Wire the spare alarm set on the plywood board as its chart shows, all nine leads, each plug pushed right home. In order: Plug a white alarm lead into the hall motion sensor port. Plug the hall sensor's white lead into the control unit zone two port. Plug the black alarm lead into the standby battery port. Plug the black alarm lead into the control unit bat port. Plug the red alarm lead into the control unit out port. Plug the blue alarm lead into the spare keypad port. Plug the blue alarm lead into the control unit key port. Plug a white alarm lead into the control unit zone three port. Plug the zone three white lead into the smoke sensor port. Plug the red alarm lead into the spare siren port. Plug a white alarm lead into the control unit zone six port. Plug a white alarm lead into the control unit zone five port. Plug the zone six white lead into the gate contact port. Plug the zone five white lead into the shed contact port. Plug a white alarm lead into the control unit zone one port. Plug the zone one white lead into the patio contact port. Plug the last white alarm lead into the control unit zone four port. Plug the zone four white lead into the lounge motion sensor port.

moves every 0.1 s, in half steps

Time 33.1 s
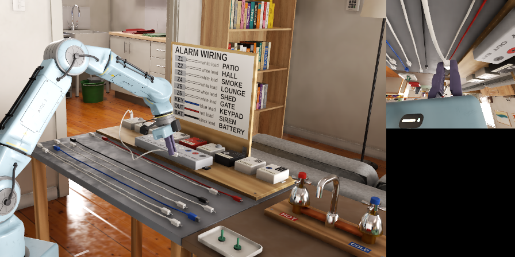C516 R489618596528595485523508597011e417538554

R463470555504432512500
R464470553502432511500
R463472555499432509500
R464478553497432508500
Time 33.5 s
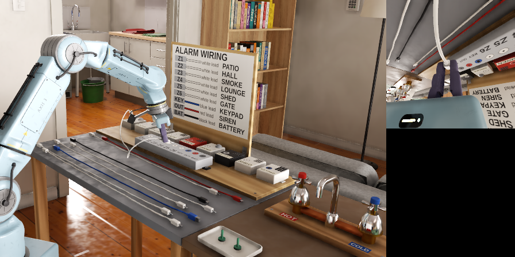C516 R481612608523597500471507595011e418535550

R464482553496432507500
R462484552493432507500
R462486552491432506500
R465490551490432505500
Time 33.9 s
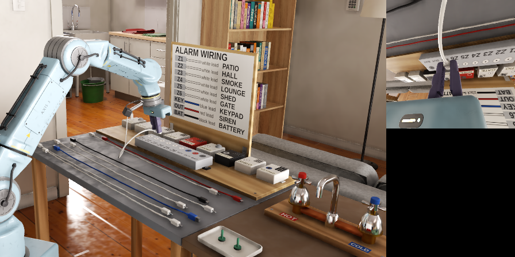C516 R473608620516599506427508568011e420537551

R466494550488432507500
R464496548487432506500
R465496547487434506500
R464498548486432503500
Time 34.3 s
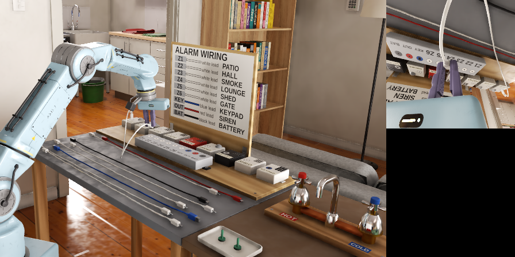C516 R465607630509600503403508522011e422543558

R467500545487432499500
R468498543484432495500
R469498542482434491500
R470502540481436488500
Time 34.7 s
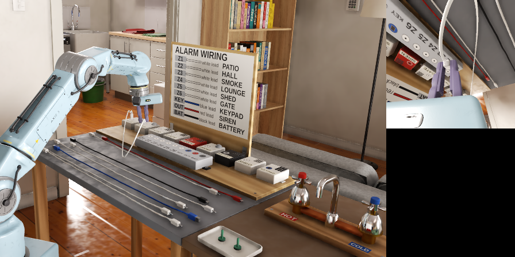C516 R458606640512599496405510470011e421550567

R471502534479438484500
R475502532475438479500
R476504530473440478500
R482504529473442476500
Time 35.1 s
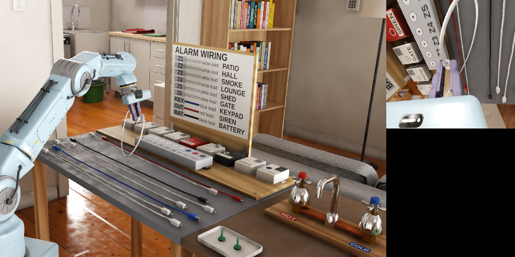C516 R453607647529595488431512428011e414556575

R487504527474442474500
R493506529475442472500
R502508527477442469500
R513510525483444463500
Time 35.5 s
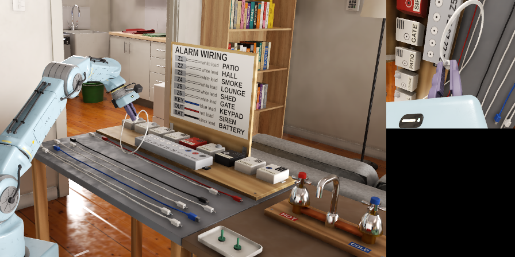C516 R451608653554584489471506404011e406558579

R524510522491446459500
R532512520493448455500e489474484
R530512519494452454500e492478486
R525510516499462461500e490484489
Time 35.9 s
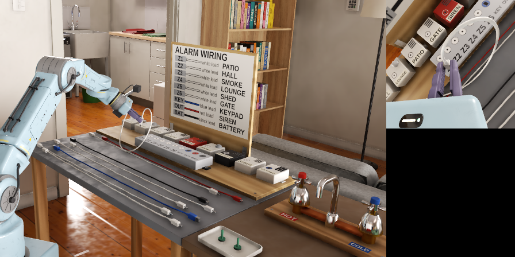C516 R457611658579561510512501401011e403554577

R519508512502472471500
R511504505502484485500
R502502501500494496500
hold
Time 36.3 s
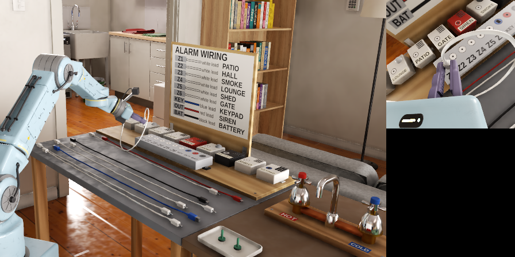C516 R460612660584550522525499403011e401552576

hold
hold
R536504506
R568510512
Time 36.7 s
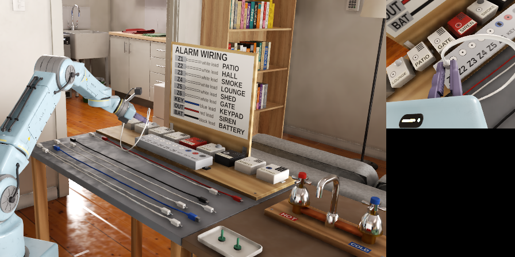C516 R465613661584550521525499403011e403553576

R563530509
R532540506
R511538502
R503526499
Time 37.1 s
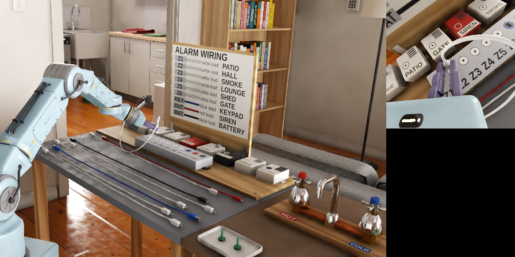C516 R471620662584550521525499403011e408559579

R500516500
R500514500
R500514500
R500514500
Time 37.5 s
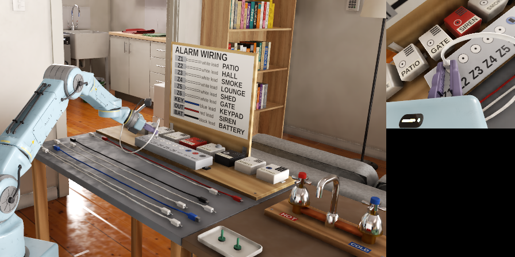C516 R471623661584550521525500403011e408560580

R502514501
R502514501500500500500
hold
R502508501
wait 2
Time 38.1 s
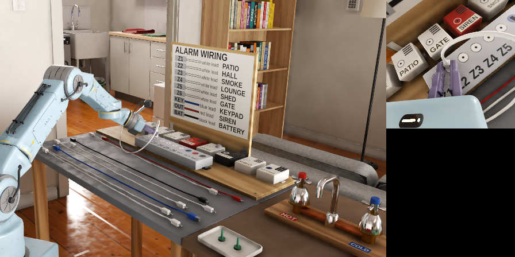C516 R471624661584550522525500403011e407561581

R502516501
R502524501
R502532501
R502536501
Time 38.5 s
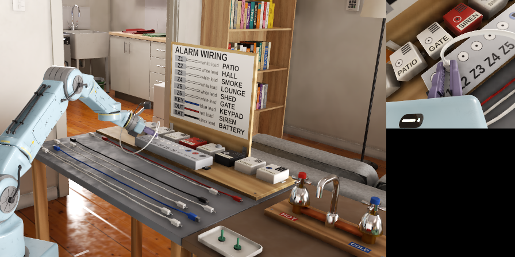C516 R471625661585548522525501403011e407562581

R502530501
hold
R502520501
R502508501
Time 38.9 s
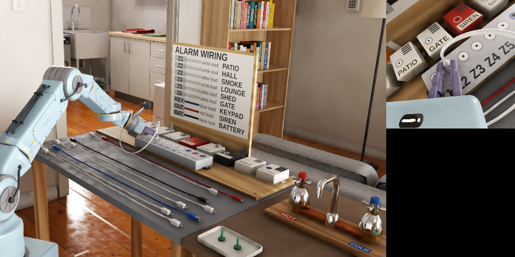C516 R471625661585549522525501403011e407562581

R502502501
R502496501
hold
hold
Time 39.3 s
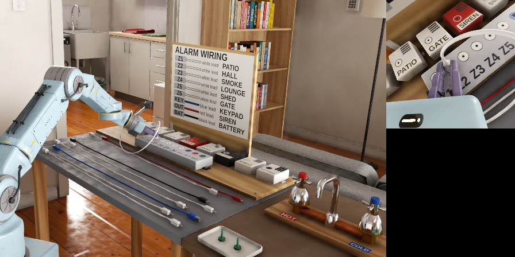C516 R471625662584550521525499403011e407561581

R502496501501500498510
R502496501501500498506
hold
hold
R498500499
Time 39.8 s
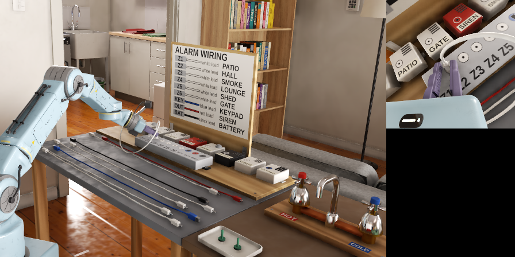C516 R471625662584550521525500403017e407561581

R493498496
R485496493
R477486492
R468474491
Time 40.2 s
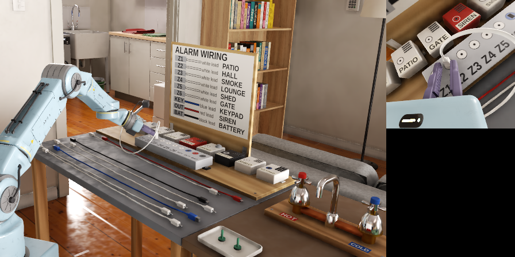C516 R468623660584550522525500403017e405559580

R464456489
R461442490e487460473
R456430491503500507500e487456468
R449428494506502513500e484458466
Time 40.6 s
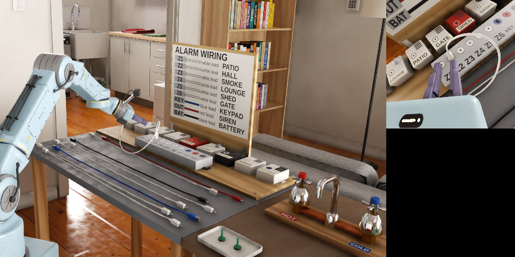C516 R460611658583551522525501403017e402550574

R432448502515506529500
R420474511521510544500
R419492515522514552500
R423504517521516553500
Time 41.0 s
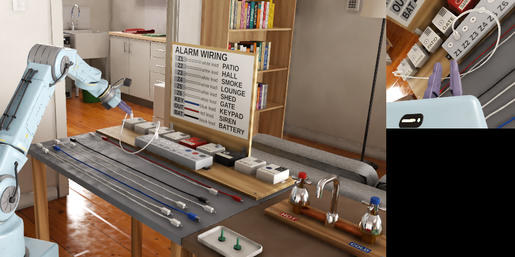C516 R444603660568569525515520403017e401545569

R425510517521518553500
R427508515519518555500
R428508516517520556500
R428510516513522554500
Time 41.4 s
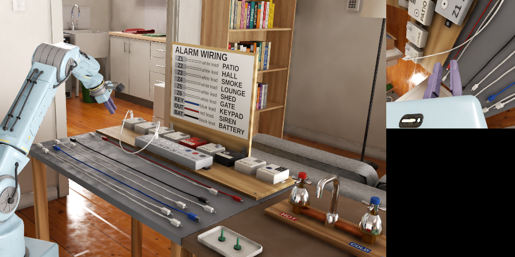C516 R427605663539587529490535407017e404545568

R427510518511522554500
R428510516510522556500
R429512514508522555500
R427514515505522555500
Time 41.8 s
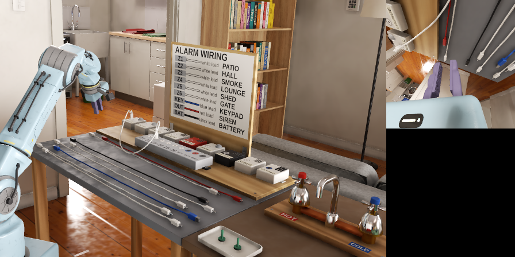C516 R411607667507595532461532414017e408547569

R425522517502522556500e532526513
R424534518499522554500
R427554518498520548500
R431572515496516543500
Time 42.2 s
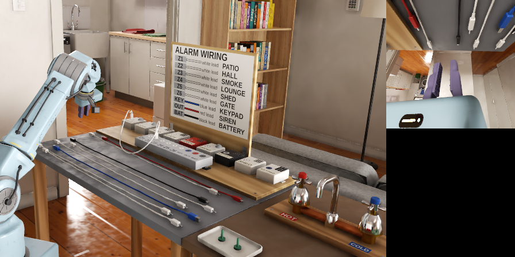C516 R394614670475591533438512422017e414554573

R450568511497512531500
R467552507498508518500
R483528504
R496510500501500503500
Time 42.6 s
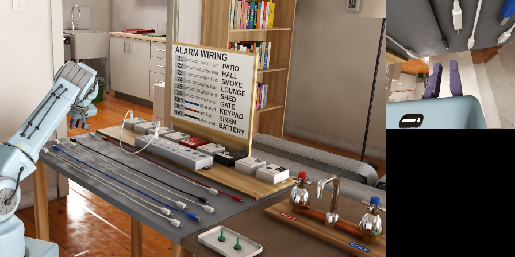C516 R386625672464587534433500426017e416559577

R501502498
hold
hold
hold
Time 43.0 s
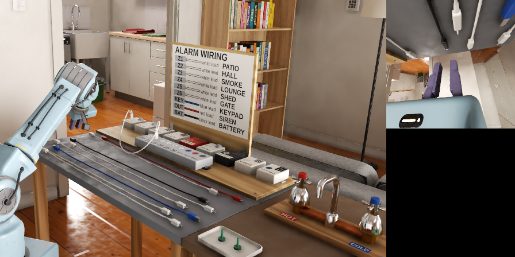C516 R386625672463587534433500426017e417560576

R498514503500508500500
R494530506500516500500
R490542508500520500500
R488546507500520500500
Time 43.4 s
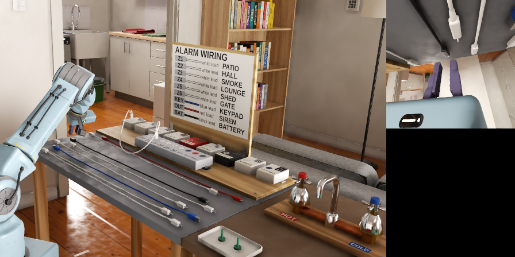C516 R385632673467587538425500434017e415560577

R492542505500514500500
R499534502
R502524501
R500516500
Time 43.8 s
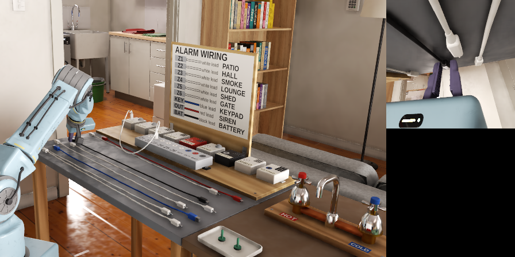C516 R384639674469587539422500438017e414562579

hold
hold
R500504500498500499483
R500502500
hold
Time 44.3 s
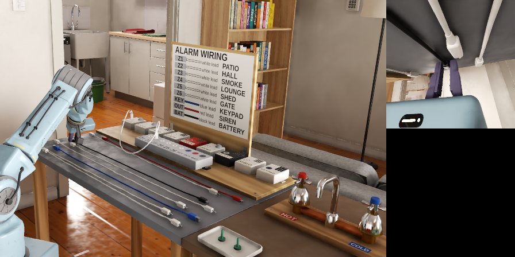C516 R384639674469587539422500438011e413562580

hold
hold
R501480498
R505458496
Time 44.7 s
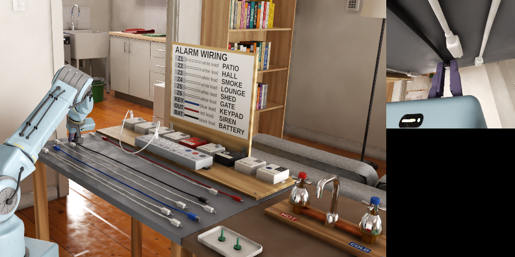C516 R384637674469587539422500438011e413561579

R521442490501496491500
R540442483501494484500
R557444474498492480500
R569452470498490477500
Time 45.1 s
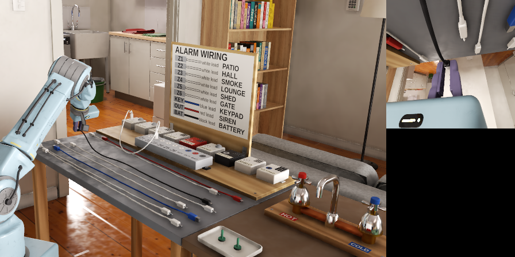C516 R392625670476590538425508434011e413554573

R575456467498488473500
R579458465498488470500
R587464460496488469500
R595470459495486466500
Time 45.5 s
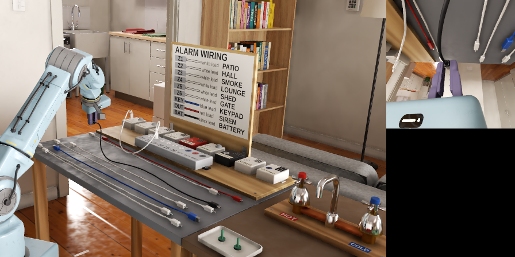C516 R410616662493593535435522428011e414546565

R599474456495486466500
R602478456494486465500
R604484455492486464500
R606488453490484463500
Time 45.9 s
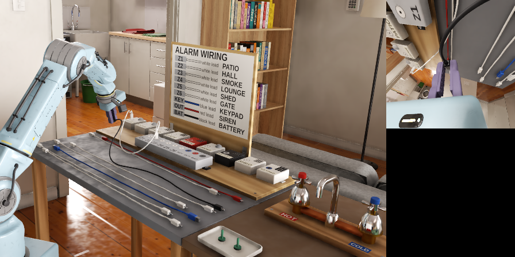C516 R432611652514594531451534420011e416540558

R606488453489484465500
R608490453489486465500e518488476
R608494453487486465500
R608496453487486465500
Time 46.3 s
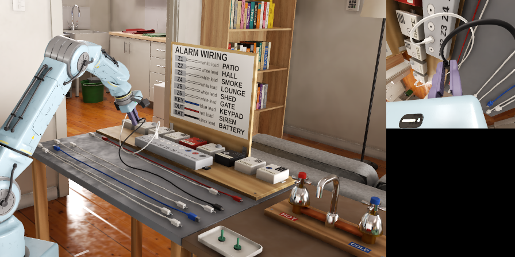C516 R456609642535590526470537412011e419538553

R608496453487486465500
R611494452485486464500
R609496456484486466500
R609498456484488466500
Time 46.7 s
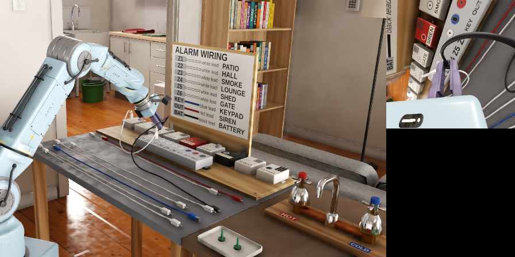C516 R480608632555581521489532406011e422537551

R612500458482488465500
R609502463479488465500
R609504467479490465500
R608508476481490467500
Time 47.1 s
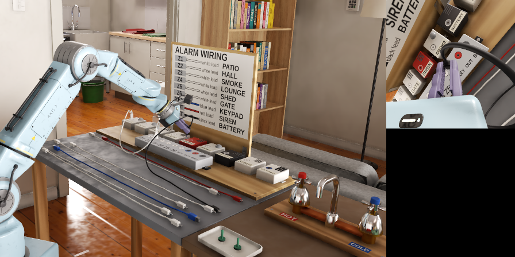C516 R505609623572567515504518402011e426541553

R599520501482490469500
R589532524482492472500
R568532531483494478500e532566546
R545522526489496484500
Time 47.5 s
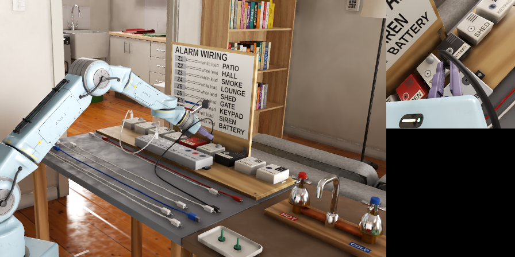C516 R524614626584554512513502401011e433553562

R522512514496498491500
hold
hold
R499500502
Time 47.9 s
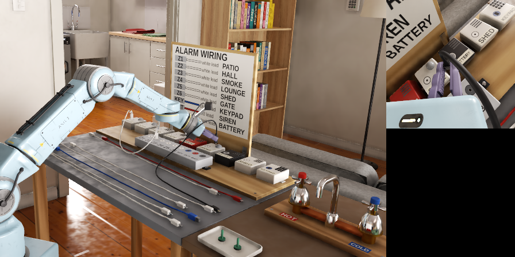C516 R527616627586550512514500401011e434557564

R502502504
R517514511
R530528517
R529532511
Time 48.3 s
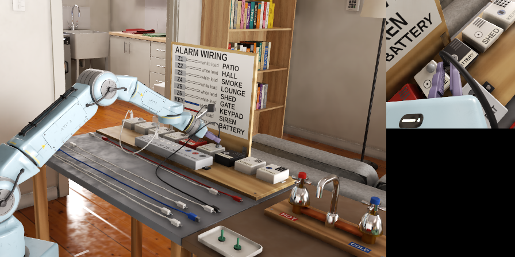C516 R530619629586551512514500401011e437562566

R519524500
R518512495
R523506491
R523500479
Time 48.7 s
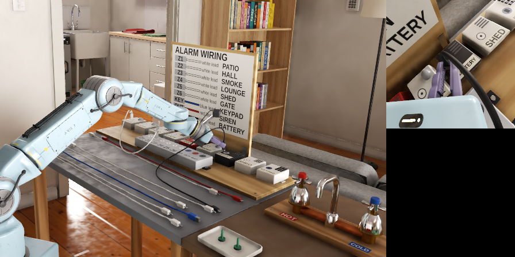C516 R535622629586550512514500401011e440565566

R520500468
R515500462
R509500463
R505500477
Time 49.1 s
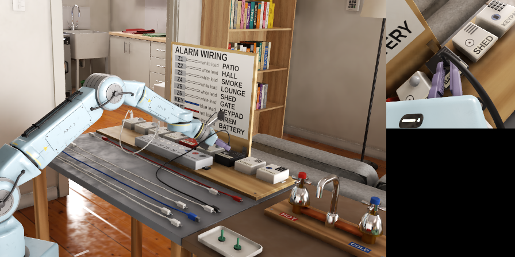C516 R538622621586550512514500401011e441562563

R500500496
R495500518
R494500536
R492500538
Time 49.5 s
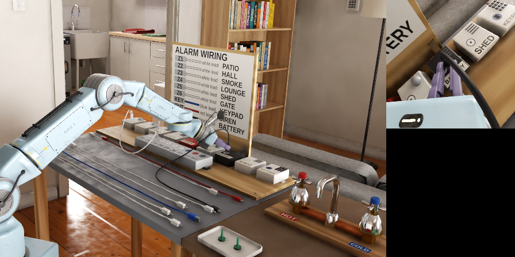C516 R537622624586550512514500401011e441564564

R493500529
R495500516
R498504506
R500506500
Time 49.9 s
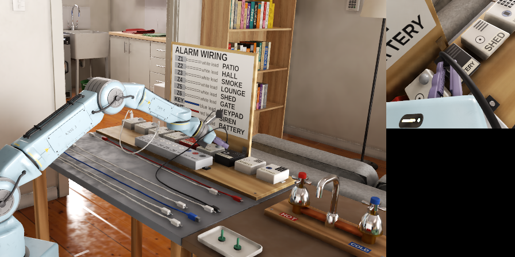C516 R537623628586550512514500401011e441566566

R501510498
R500514500
R501520503
R501518503
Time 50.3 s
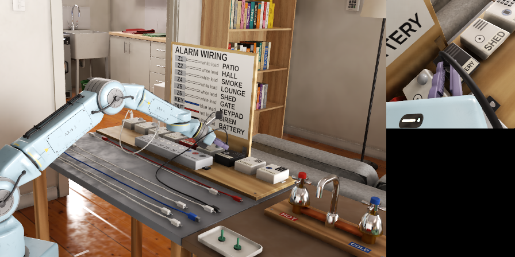C516 R537624628586550512513500401011e441567567

R501516503499500502500
hold
hold
R501520503
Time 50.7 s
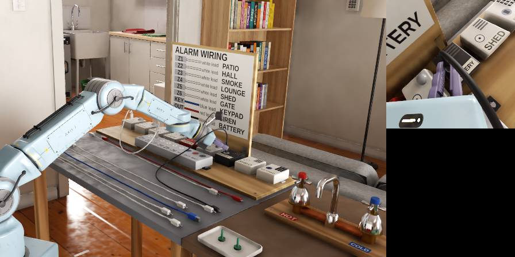C516 R537624628586549511513500401011e441567567

R501526503
R501532503
R501532503
R501534503
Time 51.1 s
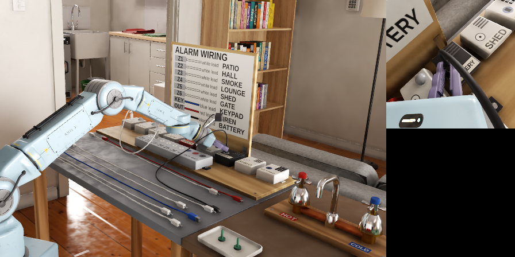C516 R537625628587548512513501401011e441568568

R501532503
R501522503
R501512503
R501504503
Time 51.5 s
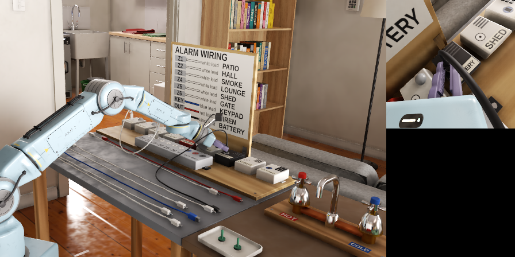C516 R537625628586550511513500401011e441568567

R501498503
hold
hold
R501498503500500500510
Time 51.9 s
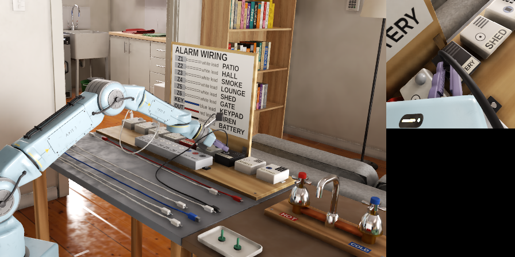C516 R537625628586551511513499401011e441568567

R501498503500500500506
hold
hold
R499498502
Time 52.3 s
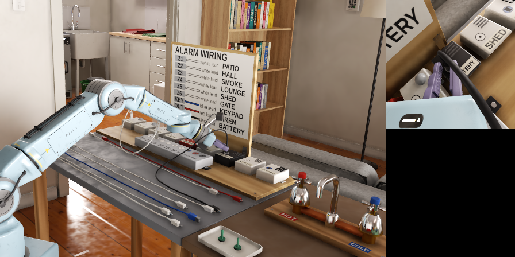C516 R537625628586551511513499401017e441568567

R494496498
R486494496
R475484494
R468474494e480464487
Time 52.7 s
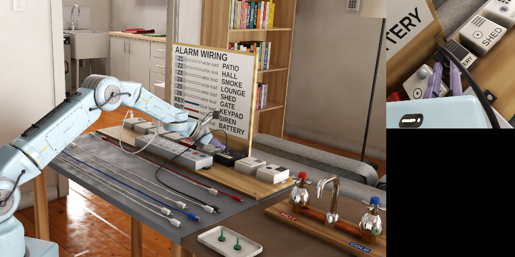C516 R533623627586550511513499401017e439564567

R463458495
R464446494502500501500
R464432486508506503500
R466428476517514506500
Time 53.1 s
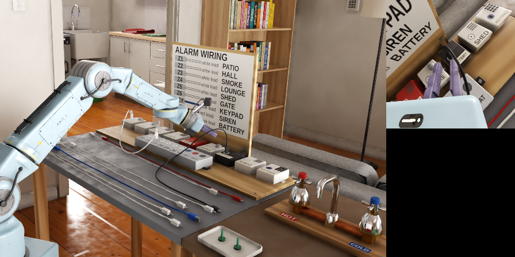C516 R525609624585551511510504401017e433554562

R474448462533526512500
R485472450546538517500
R493490444552544519500
R495498445553546517500
